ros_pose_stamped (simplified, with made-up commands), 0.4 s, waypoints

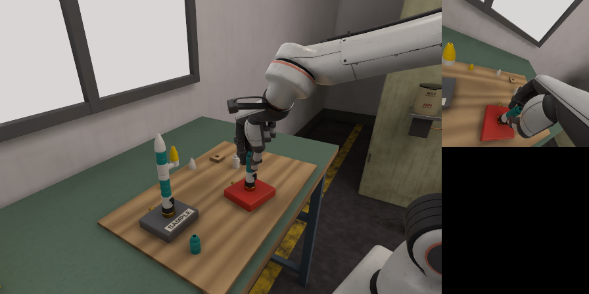R 467 69 947, 2 -3 -100, 92 -38 3, 14, tips 21 49 176, 34 85 177, 8 84 177, -14 60 79, -31 60 72. Camera 34 520 1290, 70 -57 -43, -64 -77 -2
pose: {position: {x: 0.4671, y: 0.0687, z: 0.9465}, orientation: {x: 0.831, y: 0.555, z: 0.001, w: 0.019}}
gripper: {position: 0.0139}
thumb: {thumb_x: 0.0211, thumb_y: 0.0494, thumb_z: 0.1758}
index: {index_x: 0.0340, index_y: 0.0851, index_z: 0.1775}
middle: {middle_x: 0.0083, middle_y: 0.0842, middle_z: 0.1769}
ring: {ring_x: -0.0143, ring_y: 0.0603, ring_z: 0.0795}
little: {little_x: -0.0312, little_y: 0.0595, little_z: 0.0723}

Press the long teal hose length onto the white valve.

pose: {position: {x: 0.4670, y: 0.0691, z: 0.9469}, orientation: {x: 0.832, y: 0.555, z: 0.001, w: 0.018}}
gripper: {position: 0.0282}
thumb: {thumb_x: 0.0211, thumb_y: 0.0398, thumb_z: 0.1760}
index: {index_x: 0.0342, index_y: 0.0945, index_z: 0.1777}
middle: {middle_x: 0.0088, middle_y: 0.0935, middle_z: 0.1772}
ring: {ring_x: -0.0143, ring_y: 0.0602, ring_z: 0.0835}
little: {little_x: -0.0302, little_y: 0.0565, little_z: 0.0753}
